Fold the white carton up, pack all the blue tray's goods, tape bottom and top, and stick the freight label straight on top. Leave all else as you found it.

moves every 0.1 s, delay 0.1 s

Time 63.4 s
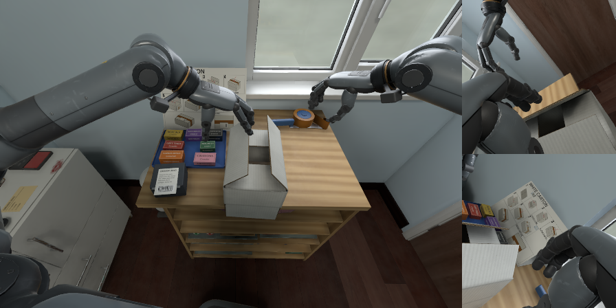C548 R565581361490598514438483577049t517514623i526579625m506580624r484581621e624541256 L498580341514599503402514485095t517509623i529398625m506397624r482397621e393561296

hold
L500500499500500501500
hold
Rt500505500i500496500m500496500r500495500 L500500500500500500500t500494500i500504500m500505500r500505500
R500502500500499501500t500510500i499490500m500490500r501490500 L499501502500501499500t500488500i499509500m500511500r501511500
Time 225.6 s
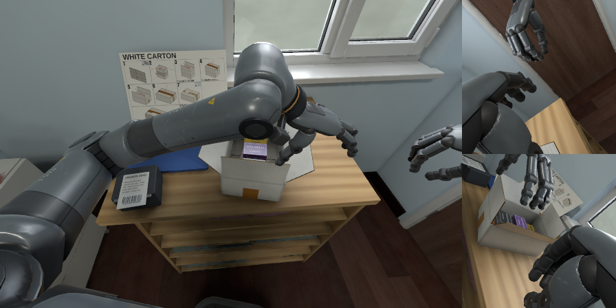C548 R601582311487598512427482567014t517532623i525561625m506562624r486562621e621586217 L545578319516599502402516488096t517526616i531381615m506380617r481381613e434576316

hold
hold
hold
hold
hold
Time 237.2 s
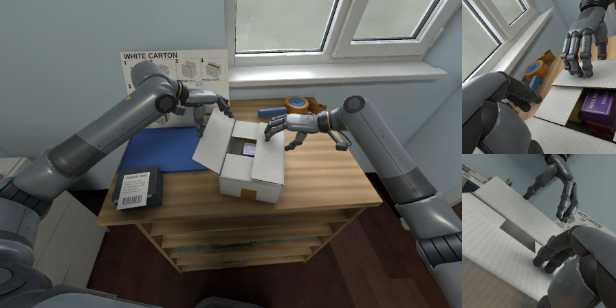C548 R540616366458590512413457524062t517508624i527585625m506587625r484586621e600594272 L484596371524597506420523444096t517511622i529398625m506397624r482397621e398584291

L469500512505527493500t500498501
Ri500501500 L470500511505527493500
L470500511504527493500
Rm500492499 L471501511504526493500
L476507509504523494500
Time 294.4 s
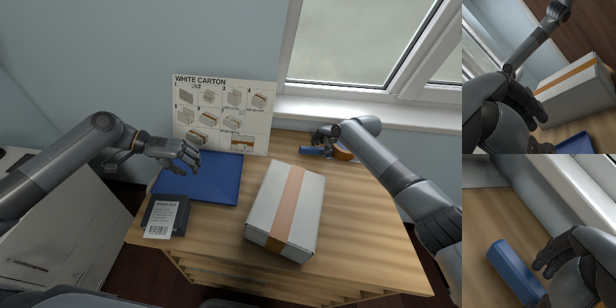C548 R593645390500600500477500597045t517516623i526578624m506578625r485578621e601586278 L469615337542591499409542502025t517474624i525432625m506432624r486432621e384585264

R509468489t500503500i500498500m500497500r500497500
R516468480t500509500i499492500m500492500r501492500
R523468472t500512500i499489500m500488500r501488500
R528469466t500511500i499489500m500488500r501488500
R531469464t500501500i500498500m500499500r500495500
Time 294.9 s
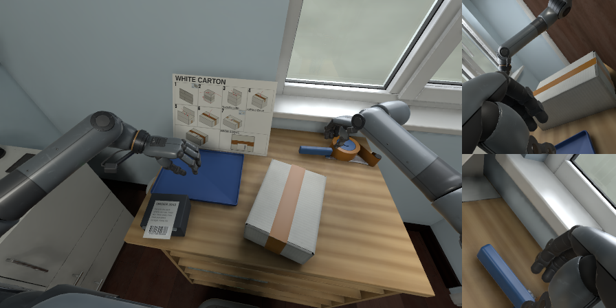C548 R603626378500600500478500597023t517527624i525567624m506566625r486566621e614580265 L469615338542591499409542502025t517474624i525432625m506432624r486432621e384585264

R531470464t501508498i500496499m500498499r500495500
R527473468t500499500i500499500m500497500r500498500
R520480476t500502500i500497500r500498500
R513488485t500501501i500498501
R506495493500500500500t500501500
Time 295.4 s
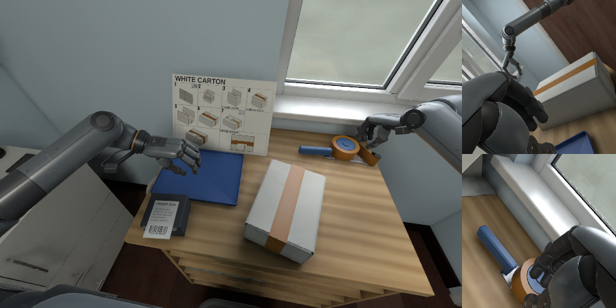C548 R615614364500600500478500597017t517530623i525564624m506562625r486562621e623573251 L469614338542591499409542502025t517474624i525432625m506432624r486432621e384585265

R502498499t501512496i500494498m500496498
Rt500501500i500498500m500499500
R500500500t500505499i500497499m500498499
Rt501509497i500494498m500497499
R500497500t500497501i500501500m500501500e500494500 L500496500e500495500
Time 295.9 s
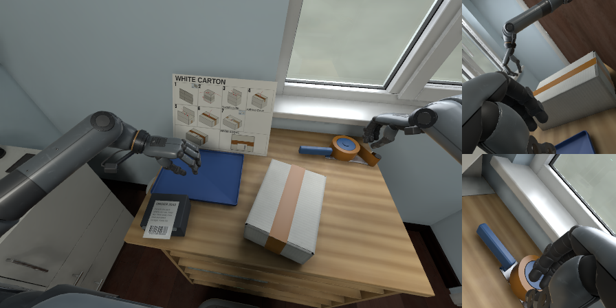C548 R616614363500600500478500597008t517536622i525560624m506560624r486562621e624573250 L469615338542591499409542502025t517474624i525432625m506432624r486432621e384585264

R500490500t499494502e500488501 L500490500e500489500
R500484500m500503501e500483500 L500485500e500484500
R500479499i500502501e500480500 L500480499e500480500
R500474499e500477501 L500474499e499477500
R500473500e500477501 L500473499e499477500
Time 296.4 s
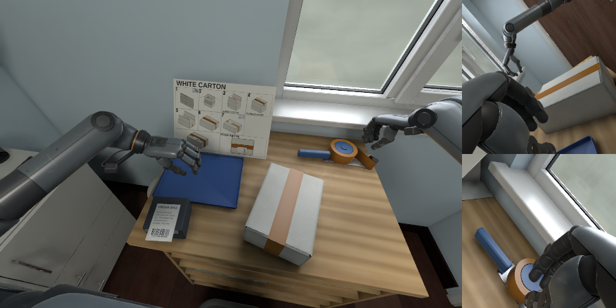C548 R616613363500600500478500597013t517532623i525562624m506561624r486562621e624571250 L469614337542591499409542502025t517474624i525432625m506432624r486432621e384583265

R500477500e500478501 L500476500e500478500
R500478500e500478501 L500478501e500478500
R500479500e500478500 L500479501e500478500
R500478500e500478501 L500478500e500478500
R500479500e500478501 L500478499e500479500
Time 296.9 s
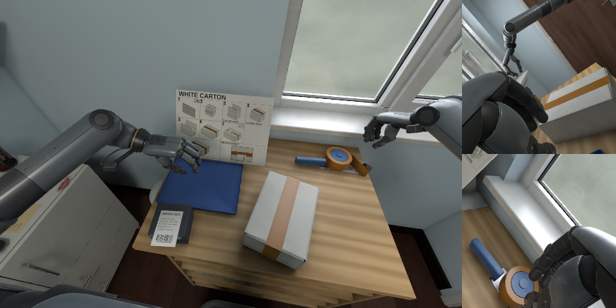C548 R616612363500600500478500597013t517532623i525562625m506561624r486562621e624571250 L469613338542591499409542502025t517474624i525432625m506432624r486432621e384583265

R500478500e500478501 L500478499e500479500
R500479500e500479500 L500479500e500479500
R500479500e500479500 L500480500e500479500
R500479500e500479500 L500479500e500479500
R500481500e500480500 L500481500e500479500
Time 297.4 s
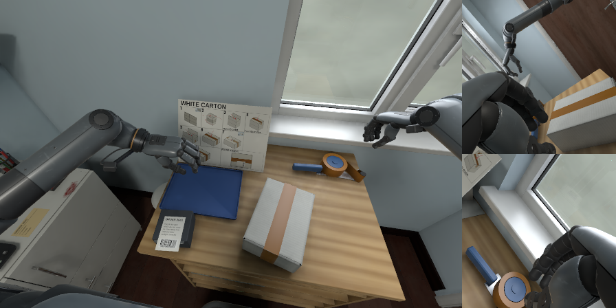C548 R616612363500600500478500597013t517532623i525562625m506561624r486562621e624571251 L469613337542591499409542502025t517474624i525432625m506432624r486432621e384583265

R500486499e499482500 L500486500e501481499
R500493499e500488500 L500493500
Re500497500
hold
hold
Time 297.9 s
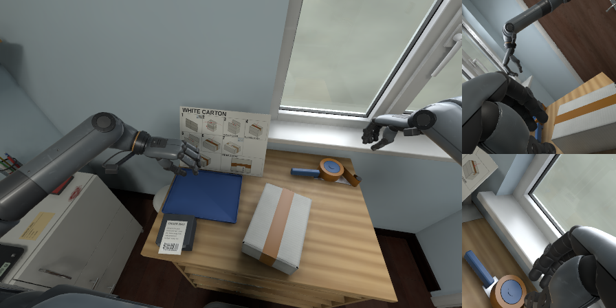C548 R616614363500600500478500597013t517532623i525562625m506561624r486562621e624573250 L469615338542591499409542502025t517474624i525432625m506432624r486432621e384585265

hold
hold
B496500501
B486500505
B473500513
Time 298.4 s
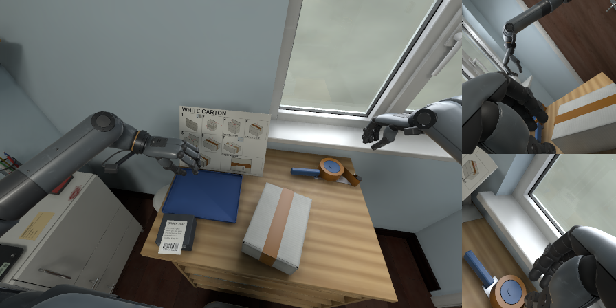C548 R616614363500600500478500597013t517532623i525562625m506561624r486562621e624572248 L469615337542591499409542502025t517474624i525432625m506432624r486432621e384585263

R499497495 B461499523
R497495493 L497496492 B450498531
B443497533
R497497497 B439497533
B439497531
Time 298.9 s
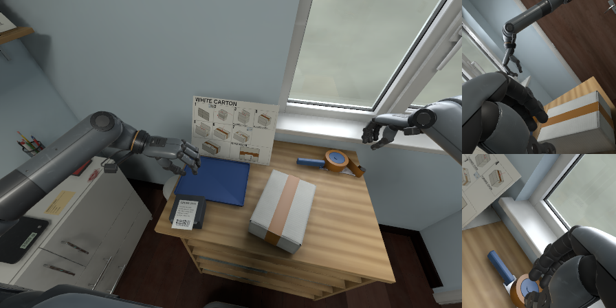C548 R616614363500600500478500597013t517532623i525562625m506561624r486562621e623573249 L469615337542591499409542502025t517474624i525432625m506432624r486432621e383585260

B442497527
B448497524
B457497519
B468498513
R501502503 L501502504 B481498505
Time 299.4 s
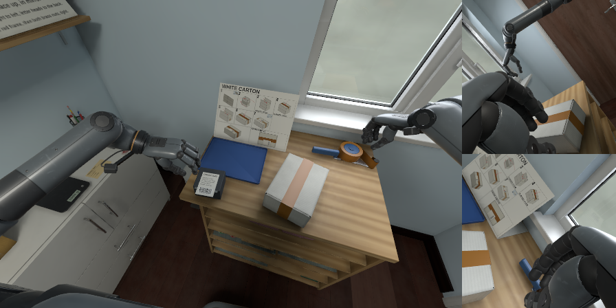C548 R616613364500600501478499597013t517532623i525562625m506561624r486562621e623573251 L469614338542591500409542502025t517474624i525432625m506432624r486432621e384585264

hold
hold
hold
hold
hold
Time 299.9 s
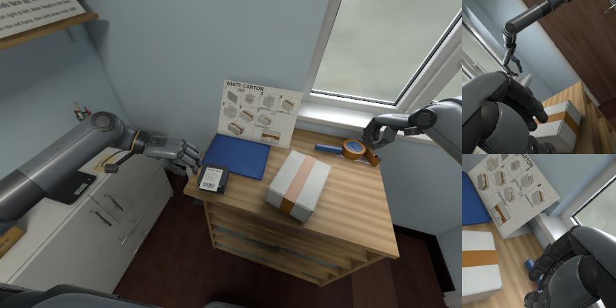C548 R616615363500600500478500597013t517532623i525562625m506561624r486562621e623572249 L469615337542591499409542502025t517474624i525432625m506432624r486432621e383585263

hold
hold
hold
hold
hold
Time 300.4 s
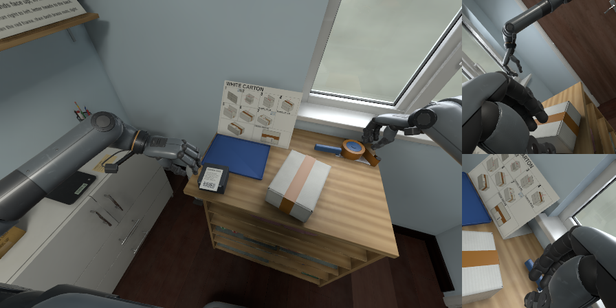C548 R616614363500600500478500597013t517532623i525562625m506561624r486562621e624573250 L469615337542591499409542502025t517474624i525432625m506432624r486432621e384585265

R497504500500496500500 L500504501501497499500 B500500500
R493510499500491499500 L501510502501492498500
R489520500499484499500 L502519505502485497500
R486529502498477499500 L503526509503479496500
R484535504498474498500 L505531511503476496500
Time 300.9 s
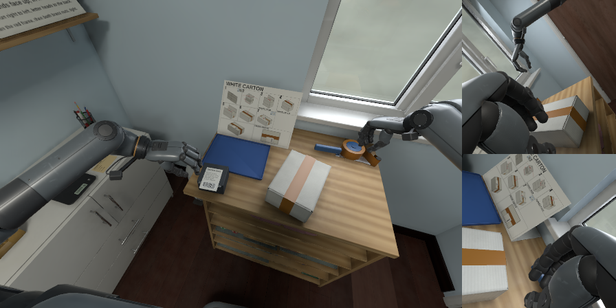C548 R613621363501600499460501592013t517532623i525562625m506561624r486562621e621576255 L470621340545589508412546488026t517474624i525432625m506432624r486432621e384588258

R483535504498473498500 L505533512504474495500
R483533503498474498500 L504533511504474495500
R484529502498476499500 L504531509504475496500
R488523501499482499500 L505530509505476495500e525536471
R492515501499488499500 L507528509505477495500
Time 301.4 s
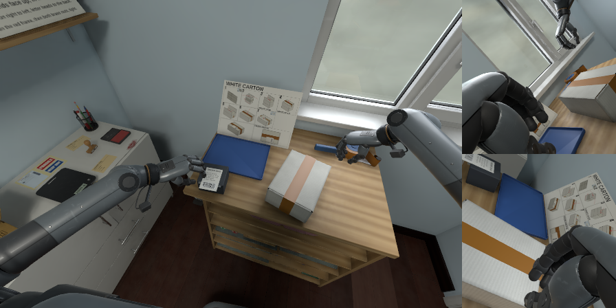C548 R604638364504600496423506563013t517532623i525562625m506561624r486562621e613581266 L472638347542584534430554454026t517474624i525432625m506432624r486432621e389598245

R496508500500493499500 L507529509504476496500e567560455
R499503500500497500500 L507531510505474495500e581552457
L507532511505474495500e589540464
R501500500 L507531511504475496500
L507526509503479497500
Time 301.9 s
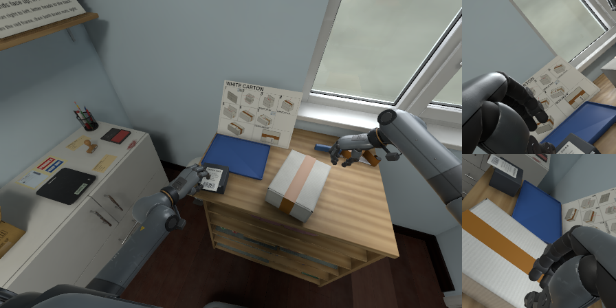C548 R602641365505600496417507556013t517532623i525562625m506561624r486562621e611582269 L475654354530577557462564433026t517474624i525432625m506432624r486432621e430622226

L505519506502485498500
L502511504501492499500
hold
hold
hold
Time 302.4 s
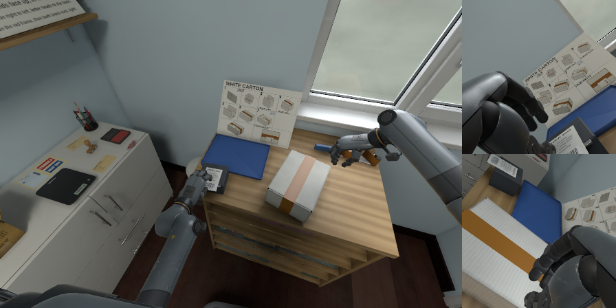C548 R602641365505600496417507556013t517532623i525562625m506561624r486562621e611582269 L476661356521574563476567429026t517474624i525432625m506432624r486432621e446623223

hold
L501502499503499499500
L500506497506498498500
L498511495510497497500
L496515493514496496500
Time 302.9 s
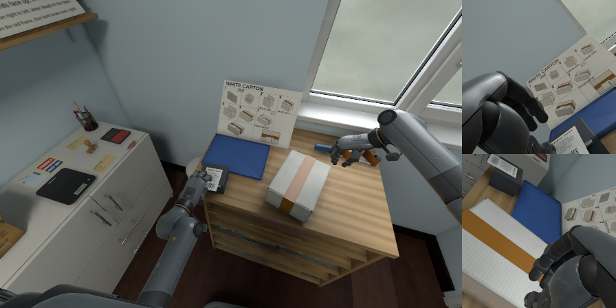C548 R602641365505600496417507556013t517532623i525562625m506561624r486562621e611582269 L476663355521570568479572433026t517474624i525432625m506432624r486432621e444623223

L495519492517495496500
L496519493518495495500
L498518497515496496500
L499517501511497497500
L500513506506499499500
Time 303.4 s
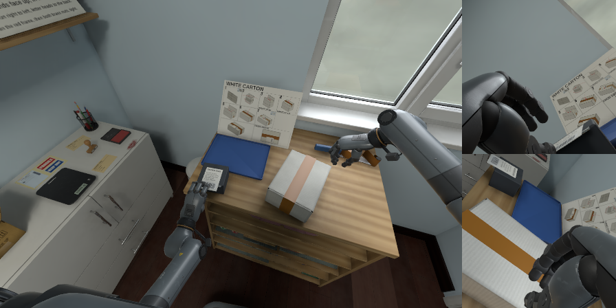C548 R602641365505600496417507556013t517532623i525562625m506561624r486562621e611582269 L475671353520546587490589456026t517474624i525432625m506432624r486432621e440625231

L501508509502500500500
L502504512
L503501512
L503499511
L502499510
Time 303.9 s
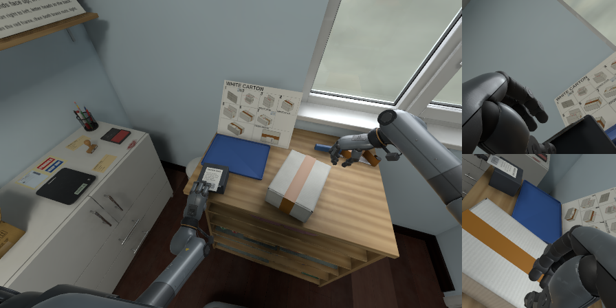C548 R602641365505600496417507556013t517532623i525562625m506561624r486562621e611582269 L476674359519542589491591459026t517474624i525432625m506432624r486432621e441626238

L501498506
L501497502t500497500i500502500m500503500r500503500
Lt500495500i500505500m500505500r500505500
Lm500505500
Lt500496500i500505500m500505500r500505500
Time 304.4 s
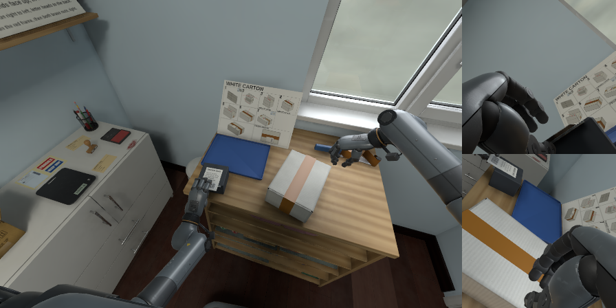C548 R602641365505600496417507556013t517532623i525562625m506561624r486562621e611582269 L476673361519542588491591459019t517471624i525435625m506436625r486436621e441626239

Lt500496500i500505500m500505500r500505500
Lt500496500i500505500m500505500r500505500
Lt500496500i500505500m500505500r500505500
Lt500496500i500505500m500505500r500505500
Lt500496500i500505500m500505500r500505500
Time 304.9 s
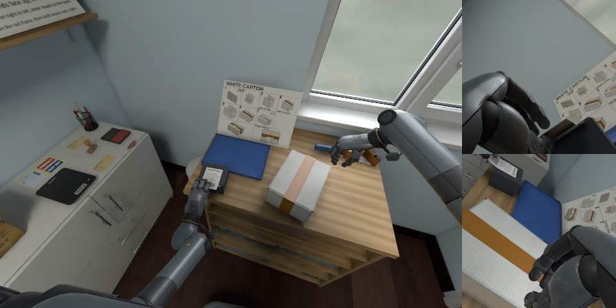C548 R602641365505600496417507556013t517532623i525562625m506561624r486562621e611582269 L476673361519542588491591459006t517465624i524442625m506443625r487443621e441626239

Lt500496500i499505500m500505500r500505500
Lt500495500i500504500
L500501499t500497500m500501500
L499502499t500495498i500503499m500501499r500505500
L499503499t501491496i500505497m500503498
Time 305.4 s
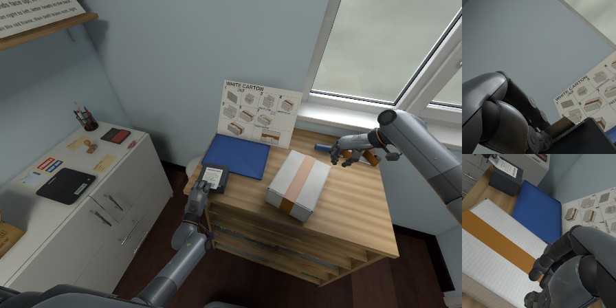C548 R602641365505600496417507556013t517532623i525562625m506561624r486562621e611582269 L476674361519542589491591459000t517462624i524447625m506447625r487448621e441626239

L500503499t501487495i499507497m500505498r500503499
L500503499m500504498r500504498
L499502498t502486495
L499502498r500503499
L499503498
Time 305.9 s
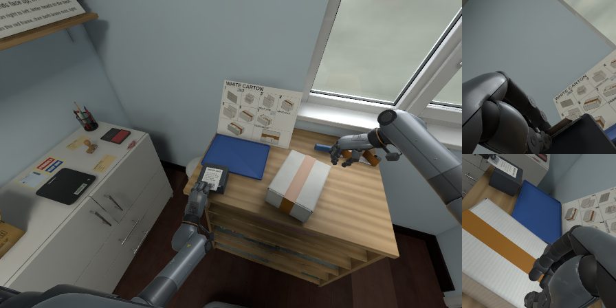C548 R602641365505600496417507556013t517532623i525562625m506561624r486562621e611582268 L476675360519542589490591459000t517462623i524448624m506448625r487450622e441626240

hold
L499502498
hold
hold
hold
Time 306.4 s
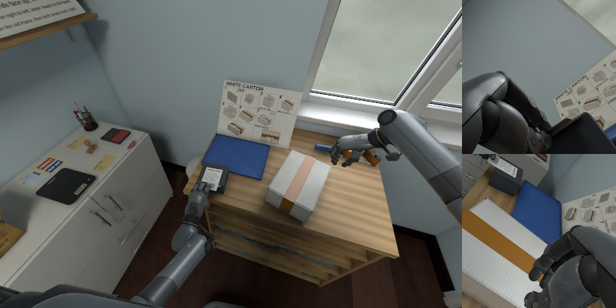C548 R602641365505600496417507556013t517532623i525562625m506561624r486562621e611582268 L476675360519542589490591459000t517461623i524448625m506448625r487449622e441626240

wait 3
L499500498
L499498498
L499495498r500504498
L499491497
L499488497
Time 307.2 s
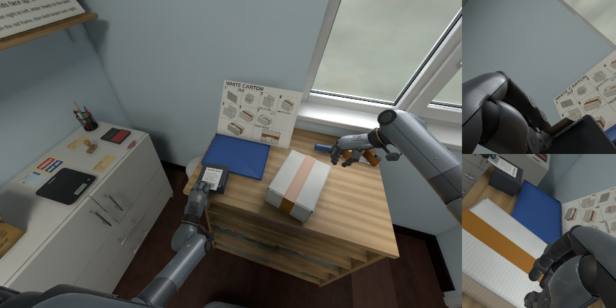C548 R602642364505600496417507556013t517532623i525562625m506561624r486562621e611582268 L476673360519542589490591459000t517461623i524448625m506448625r487451621e441626238

L499486498
L500483500
L500481500
L500477501
L500474500
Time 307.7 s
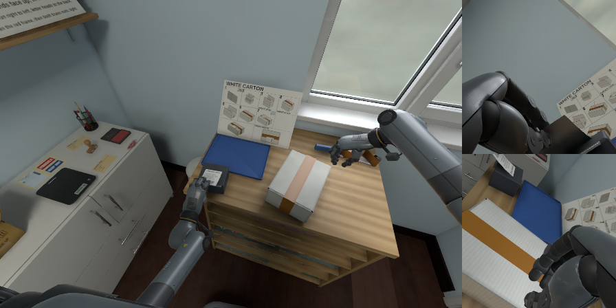C548 R602641365505600496417507556013t517532623i525562625m506561624r486562621e611582268 L476662360519543588491590459000t517460623i524448625m506448625r487453620e441625232

L500471500
L500471500
L500473500
L500476500
L500482500
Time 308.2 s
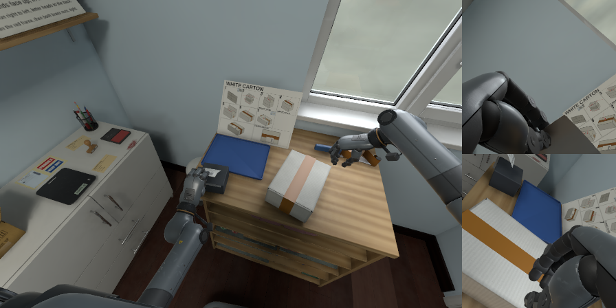C548 R602641365505600496417507556013t517532623i525562625m506561624r486562621e611582269 L476649360519543588491590458000t517460623i524448625m506448625r487453620e443624226

L500488500
hold
hold
hold
hold
